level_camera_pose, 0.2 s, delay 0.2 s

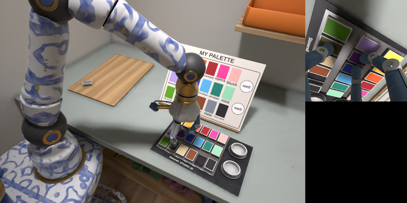R 114 504 450, 5 100 6, 54 -8 84, 39, tips 0 -51 147, 13 8 147, -13 8 146. Base. Camera 540, 2 64 77, 100 -4 0
R528626363505600506554492584039t500500500i500500500m500500500 B500500500

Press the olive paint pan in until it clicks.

R528624363507599508554490583040t500498501i499500500
